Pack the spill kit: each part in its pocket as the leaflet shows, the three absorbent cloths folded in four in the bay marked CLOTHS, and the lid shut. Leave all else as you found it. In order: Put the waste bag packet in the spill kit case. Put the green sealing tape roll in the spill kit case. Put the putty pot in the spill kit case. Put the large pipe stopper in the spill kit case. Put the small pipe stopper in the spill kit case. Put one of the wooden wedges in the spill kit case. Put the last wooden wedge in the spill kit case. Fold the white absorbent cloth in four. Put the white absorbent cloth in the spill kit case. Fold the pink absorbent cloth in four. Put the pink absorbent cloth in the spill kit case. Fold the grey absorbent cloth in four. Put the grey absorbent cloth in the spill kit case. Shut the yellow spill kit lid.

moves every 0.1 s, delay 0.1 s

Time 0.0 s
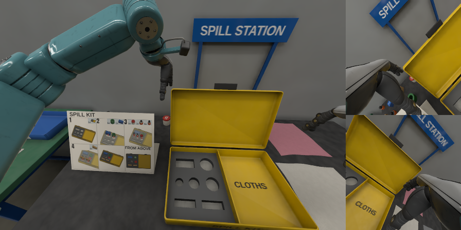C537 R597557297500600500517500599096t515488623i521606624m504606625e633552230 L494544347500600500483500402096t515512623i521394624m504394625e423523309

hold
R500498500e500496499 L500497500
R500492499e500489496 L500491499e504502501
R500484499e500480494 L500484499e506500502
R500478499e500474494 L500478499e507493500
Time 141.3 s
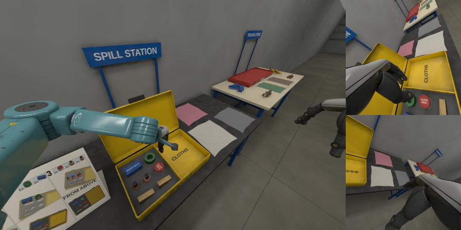C537 R598558305500600500517500599096t515488623i521606624m504606625e634549234 L489604331500600500482500402032t515477625i521430625m504430626e411550309

L500500500 B520439541
B521437542
B521435543
B521434544
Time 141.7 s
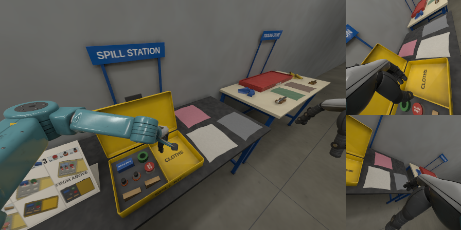C537 R598558305500600500517500599096t515488623i521606624m504606625e634549234 L489604331500600500482500402032t515477625i521430625m504430626e411550309

B522432545
B523431545
B523431546
B523431546
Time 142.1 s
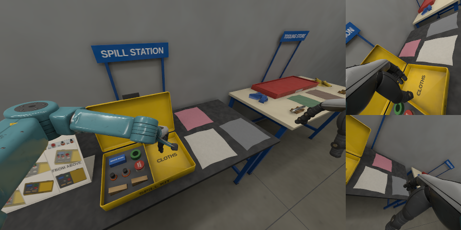C537 R598558305500600500517500599096t515488623i521606624m504606625e634549234 L489604331500600501482501402032t515477625i521430625m504430626e411550309

B522431546
B522432545
B522432545
B522433544
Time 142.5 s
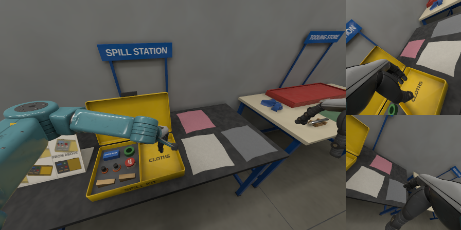C537 R598558305500600500517500599096t515488623i521606624m504606625e633549234 L489604331500600500482501402032t515477625i521430625m504430626e411550309

B521434543
B521436542
B520438541
B519441540
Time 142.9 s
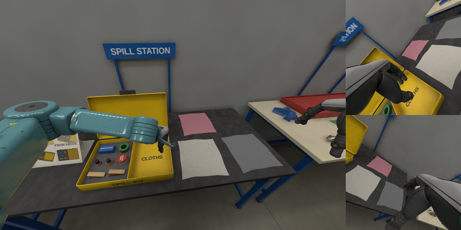C537 R598558305500600500517500599096t515488623i521606624m504606625e633549234 L489604331500600500482500402032t515477625i521430625m504430626e411550309

B518443538
B518446536
B516448534
B515452532
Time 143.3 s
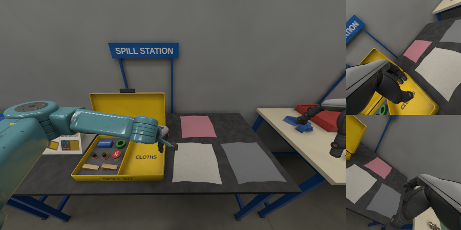C537 R598558305500600500517500599096t515488623i521606624m504606625e633549234 L489604331500600500482500402032t515477625i521430625m504430626e411550309

B514455530
B513459527
B511463524
B510467521
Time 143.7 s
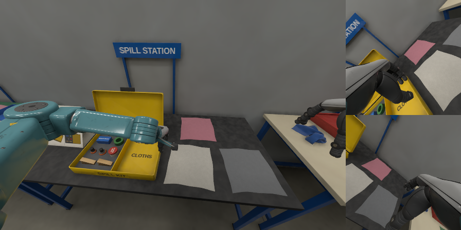C537 R598558305500600500517500599096t515488623i521606624m504606625e633549234 L489604331500600500482500402032t515477625i521430625m504430626e411550309

B509471519
B507476516
B505480513
B504484510
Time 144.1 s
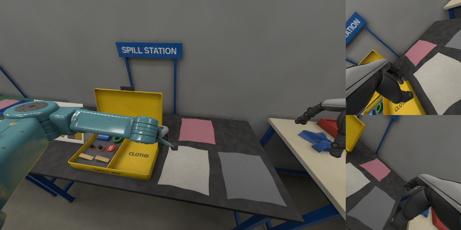C537 R598558305500600500517500599096t515488623i521606624m504606625e633549234 L489604331500600500482500402032t515477625i521430625m504430626e411549309

B503489507
B502494504
hold
hold
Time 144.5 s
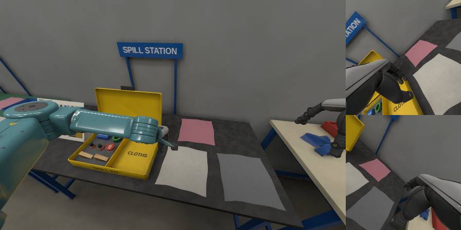C537 R598558305500600500517500599096t515488623i521606624m504606625e633549234 L489604331500600500482500402032t515477625i521430625m504430626e411549309

hold
hold
hold
hold
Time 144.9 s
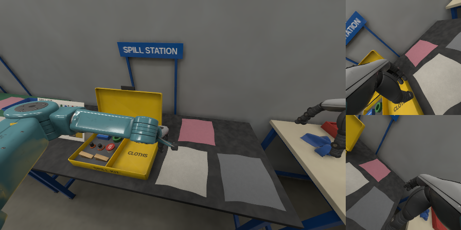C537 R598558305500600500517500599096t515488623i521606624m504606625e634549234 L489604331500600500482500402032t515477625i521430625m504430626e411549309

hold
R500501500 L500501500
R500505500e500504500 L500505500e499515499
R500511500e501510501 L500511500e499530498
R500517501e501517501 L500517500e499539499
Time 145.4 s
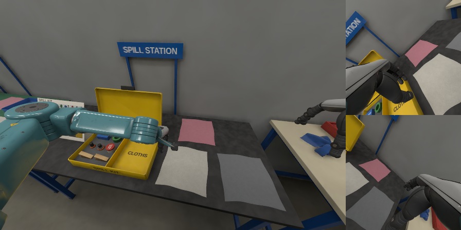C537 R598558305500600500517500599096t515488623i521606624m504606625e634549233 L489605331500600500482500402032t515477625i521430625m504430626e411551308

R500522501e501520501 L500522501e500542499
R500527501e502522498 L500527500e501544498
R500527500e502521497 L500528500e501542498
R500524500e502520499 L500524500e501537499
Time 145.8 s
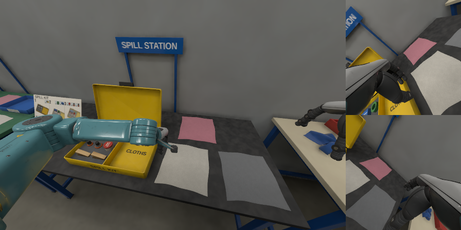C537 R598559303500600500517500599096t515488623i521606624m504606625e634549231 L489606330500600500482500402032t515477625i521430625m504430626e411560306

R500521500e501520501 L500522500e502533500
R500519501e501519502 L500520500e502530501
R500520500499500500500e501519501 L501520500e502531501
R500520500e501519501 L501519500e502530501
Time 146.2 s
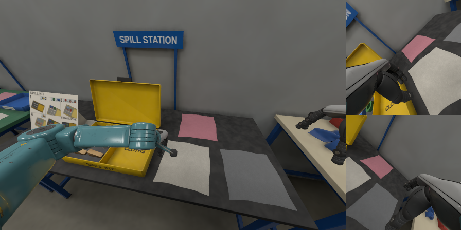C537 R598560301500600500517500599096t515488623i521606624m504606625e634549229 L488607328500600500482500402032t515477625i521430625m504430626e411566304

R501520500e502518500 L500520500499500500500e502530501
R500520500e502519500 L500520500e502531501
R500520500e502520501 L500520500e502531501
R500520500e502520500 L500520500e503531501
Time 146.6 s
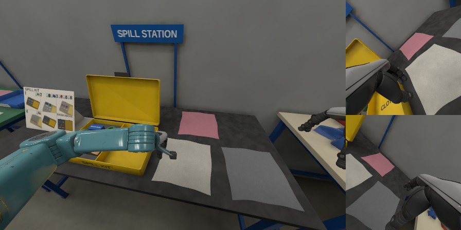C537 R597560299500600499517501599096t515488623i521606624m504606625e634548227 L488606325500600499482499402032t515477625i521430625m504430626e411571302

R500520500e502519500 L500521500e503532501
R500520500e502519500 L500520500e503533501
R500520500e502520500 L500520500e504535500
R500517499e502520502 L500517499e506535500
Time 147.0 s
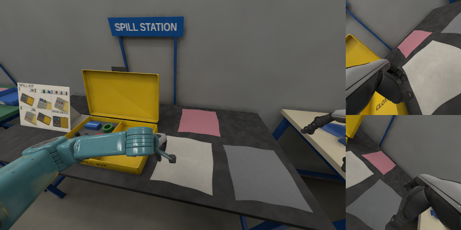C537 R597560296500600499517501599096t515488623i521606624m504606625e634547224 L488606322500600499482500402032t515477625i521430625m504430626e412576299

R500512499e501518504 L500512499501500500500e507532501
R500505499501500500500e501510503 Le506523499
hold
hold
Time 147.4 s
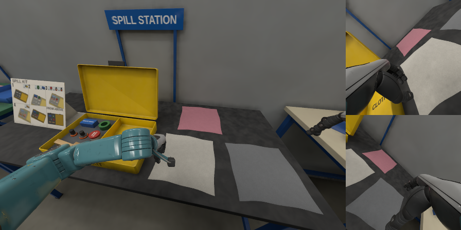C537 R596557292500600500517500599096t515488623i521606624m504606625e634546222 L487604319500600500482500402032t515477625i521430625m504430626e413581296

hold
hold
R497504504t500501500i500499500m500499500 L500501503t501499500
R493507508t500506501i500494501m500493500 L501502507t501504500i500496500m500496500
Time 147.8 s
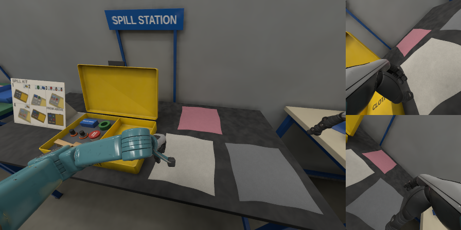C537 R596557293500600500517500599096t515488623i521606624m504606625e634546222 L487604319500600500482500402032t515477625i521430625m504430626e414581296

R488513516t500511501i500489501m500488500 L502503513500501500500
R483520523500501500500t500515501i500486501m500488500 L502503519
R479525529t500513500i500488500m500488500 L502504524500501500500
R476528532500501500500t500512500i500489500m500488500 L503504527501501500500i500499500
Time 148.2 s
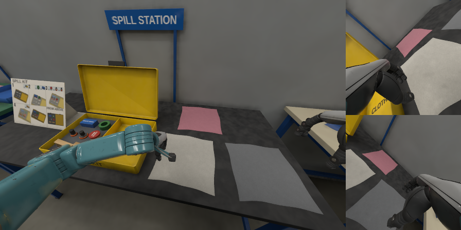C537 R591562299500600500517500598080t515499624i521594626m504595625e633552231 L488605324500600500481500402039t515481625i521426625m504426626e414581296

R474529534500502500500t500513500i500489500m500488500 L504504528
R474529534t500512500i500489500m500488500 L503504529501501500500
R474529534501501500500t500504500i500498500m500499500 L503505528
R475529534501501500500t501516498i500491499m500495499 L504505528500501499500
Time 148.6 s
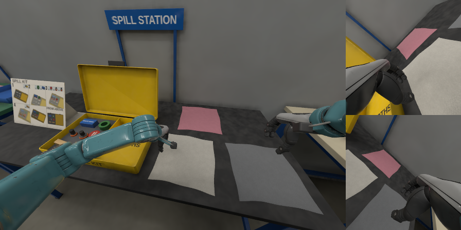C537 R581574313500600499519501598049t515515625i521579626m504580625e625561247 L489606336499600501480501402041t515481625i521425625m504426626e415580298

R475529534501501500500t500501500i500497500m500496500 L504505528500502499500
R475530534501501500500t500507499i500493499m500495499 L503504528
R474530534501501500500t499495500i500501500m500498500 L503505527501501500500
R474529534501502500500t500497500 L503506527
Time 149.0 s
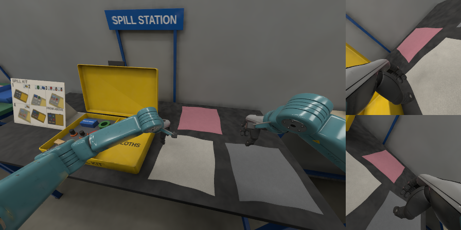C537 R570587327500600500521500598037t515522624i521573625m504575625e616568259 L491608348500600500478500403041t515481625i521425625m504426626e418578299

R475529534 L503508527501501500500
R475530533501501500500 L503510526
R477532532501501500500e471514516 L502515523501501500500
R479535529e471515512 L502520519
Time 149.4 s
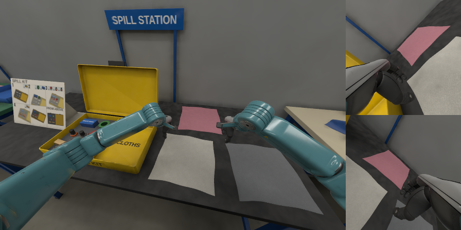C537 R559600342501600500523500597040t515520624i521574625m504575625e604573269 L492612360500600501476501403041t515481625i521425625m504426626e423578301

R483541523501501500500 L502524515
R488545517e484511503 L502526510
R494542510e493507500 L501523505
R498534504e498506497 L500518503
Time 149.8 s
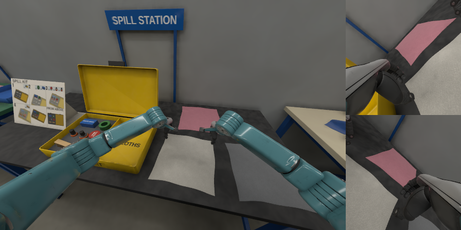C537 R551616352501600500524500597040t515519624i521574625m504575625e593579273 L493622367500600501476501403041t515481625i521425625m504426626e427580301

R500523501 L500512501
R501514500 L500508500
R501506500
hold
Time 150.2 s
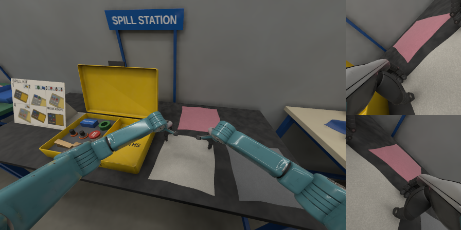C537 R550627353501600501524499597040t515519624i521574625m504575625e592581272 L493627367500600501476501403041t515481625i521425625m504426626e427582300

hold
R500501500
R500502500 L500501500
R500502500 L500502500
R500502500
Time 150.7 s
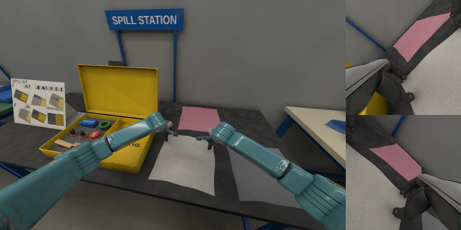C537 R550628353501600501524499597040t515519624i521574625m504575625e592581272 L493628367500600502476501403041t515481625i521425625m504426626e427582300

R500503500 L500502500
hold
R500504500 L500502500500501500500t500500499
Rt500499501
L500503500
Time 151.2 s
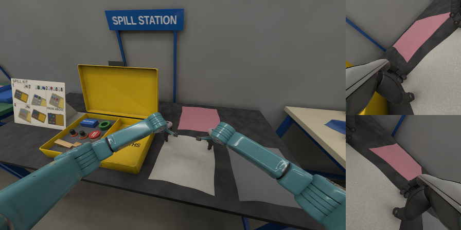C537 R550628353501600501524499597040t515519624i521574625m504574625e592581272 L493628367500600502475502403040t515481625i521425625m504426626e427582300

R501503499m500500501
Lt499500500
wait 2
R500504500 L500502500499500500500m500499499
R500504500499500500500m500500499 L500503500498500500500t500499501
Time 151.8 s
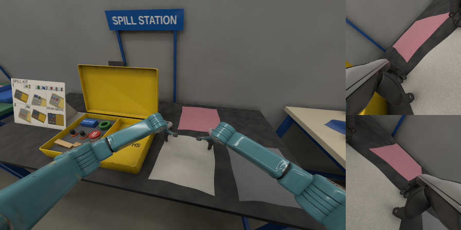C537 R550628353500600501524499597040t515520625i521574625m504574626e592581272 L493628367500600502475502403041t515481624i521425625m504426626e427582300

hold
Rt500498500
Lm500500501
hold
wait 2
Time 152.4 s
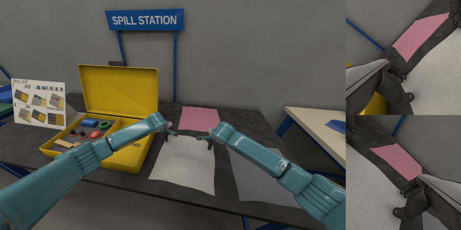C537 R550628353500600500524500597040t515519624i521575625m504574625e592581273 L493628367500600500475500403040t515481625i521425625m504425625e428582300

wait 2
Rt500504500i500496500m500496500 Lt500494500i500505500m500505500
R501504500t500505500
R501504500499500500500i500495500m500496501 Lt500494500i500505500m500505500
Rt500505500i500495500m500496501 Lt500494499i500505500m500505500
Rt500505500m500496500 Lt500494499i500505500m500505500
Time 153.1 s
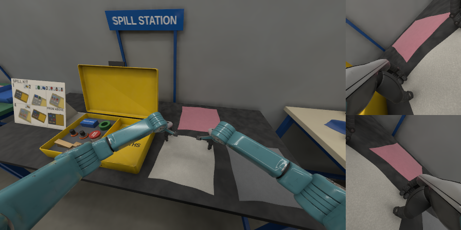C537 R550628354500600500524500597033t515522625i521570625m504570625e592581273 L493628367500600500475500403031t515476625i521430625m504430625e428582300

Rt500505500i500495500m500495500 Lt500494500i500505500m500505500
Rt500505500i500495500m500495500 Li500505500m500505500
Rt500506500i500495500m500495500 Lt500496500i500505500m500505500
Rt500506500i500495500m500495500 Lt500495500i500506500m500505500
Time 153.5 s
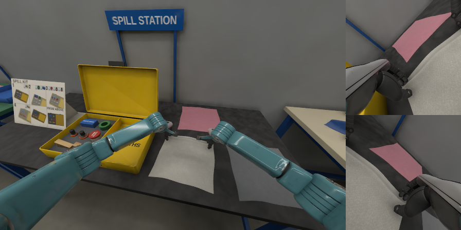C537 R550628354500600500524500597023t515527625i521565625m504564625e592581273 L493628367500600501475501403019t515471625i521436626m504437625e428582300

Rt500506500i500495500m500495500 L499504501t501494500i500506500m500505500
R501504500500501500500t500506499i500495500m500495500 Lt500494500i500506500m500505500
Rt500507499i500495500m500495500 Lt500494500i500506500m500505500
R500504500500500500500i500495500m500495500 Lt500494500i500506500m500505500
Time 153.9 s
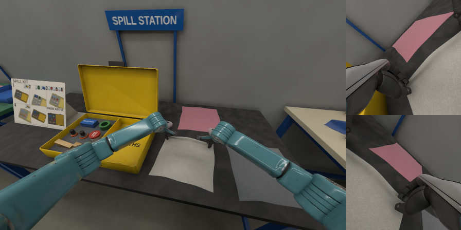C537 R550628353500600500525500597011t515532625i521559626m504558625e592581273 L493628368500600501475501403007t515465625i521443626m504443625e428582300

Rt500505500i500494500m500495500 Lt500494500i500507500m500505500
Rt500504500i500494500m500495500 L499503499t500493500i500507499m500505500
Rt500504500i500494499m500495500 Lt500492499i500507498m500506499
Rt500505500i500493499m500495500 Lt500495498i500505498m500505499
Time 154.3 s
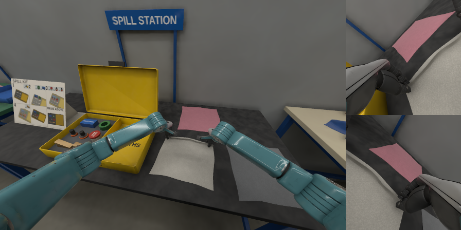C537 R550628354500600500524500597001t515537625i521553626m504552626e592581273 L493628368500600501475501403000t515462626i521447626m504447626e428582300

R501505499m500495500 L499504500t501483494i499512496m500506497
Rt501514495i499490496m500495497 Lt503471488i497519492m501509495
R501505499t503528489i497482492m501490495 Lt504462481i496525488m501512493
Rt504537482i497476488m501487493
